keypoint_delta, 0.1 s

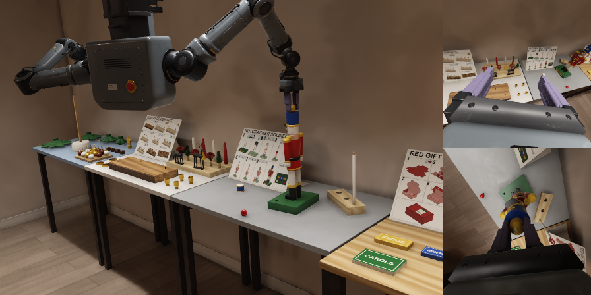R 285 300 1891, 0 100 0, 88 0 47, 29. L -562 104 2334, 81 48 33, 37 0 -93, 94. Base. Camera 1532, -2 23 97, 100 7 0

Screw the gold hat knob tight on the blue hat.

R500500500524500514475500486 B500500500
